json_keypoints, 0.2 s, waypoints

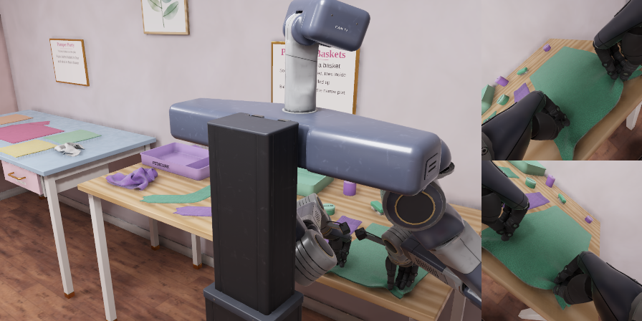R 390 -85 24, -1 7 -100, 99 15 0, 0, tips 15 37 125, 22 52 126, 2 51 125, -13 47 121, -27 49 110. L 391 77 25, -2 -6 -100, -98 19 0, 0, tips 13 -53 120, 22 -46 124, 2 -49 124, -12 -47 122, -27 -49 110. Base. Camera -668 -458 751, 71 62 -32, 65 -76 -2
{"right": {"points": [390.9, -93.4, 143.7, 379.7, -86.2, 24.1, 399.5, -83.1, 24.1], "thumb": [15.3, 36.6, 125.4], "index": [21.7, 52.0, 126.2], "middle": [2.1, 51.5, 125.3], "ring": [-12.6, 46.8, 121.2], "little": [-27.1, 49.3, 109.7]}, "left": {"points": [392.8, 84.8, 144.2, 380.9, 79.0, 24.6, 400.6, 75.3, 24.5], "thumb": [12.8, -52.7, 120.3], "index": [21.7, -46.4, 124.4], "middle": [1.9, -49.0, 124.4], "ring": [-12.4, -47.1, 121.8], "little": [-27.2, -48.5, 109.7]}, "base": [0.0, 0.0, 0.000]}

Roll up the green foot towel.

{"right": {"points": [393.0, -93.1, 151.2, 381.4, -86.7, 31.6, 401.1, -83.4, 31.5], "thumb": [20.2, 79.4, 101.9], "index": [18.0, 27.2, 113.8], "middle": [5.1, 40.5, 119.8], "ring": [-12.5, 47.5, 121.7], "little": [-27.5, 49.7, 109.6]}, "left": {"points": [394.5, 84.4, 153.0, 383.0, 78.4, 33.3, 402.7, 74.7, 33.3], "thumb": [19.6, -79.2, 103.5], "index": [18.9, -27.9, 114.6], "middle": [4.5, -39.5, 119.2], "ring": [-12.4, -47.9, 121.9], "little": [-27.1, -48.5, 109.7]}, "base": [0.0, -0.5, 0.000]}
